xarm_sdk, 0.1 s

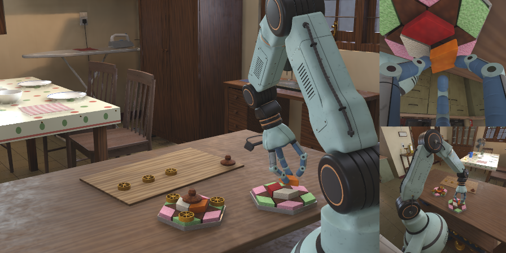R -346 -269 75, -9 39 -92, -95 25 20, 34, tips 0 -28 146, 24 14 147, -16 10 144. Base. Camera 846 243 551, -78 -57 -25, -59 81 -1
arm.set_servo_cartesian([-346.5, -269.0, 74.9, 167.9, 20.5, -109.0])
arm.set_gripper_position(202)
arm.move_thumb(0.0, -27.8, 146.4)
arm.move_index(24.4, 14.0, 146.8)
arm.move_middle(-16.1, 9.5, 143.8)
base.move(0.0, 0.0, 0.0)

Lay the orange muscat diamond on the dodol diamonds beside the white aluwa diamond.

arm.set_servo_cartesian([-346.3, -266.4, 73.7, 167.6, 20.7, -109.8])
arm.set_gripper_position(110)
arm.move_thumb(0.0, -21.8, 144.6)
arm.move_index(18.3, 6.7, 143.8)
arm.move_middle(-15.9, 9.5, 143.8)
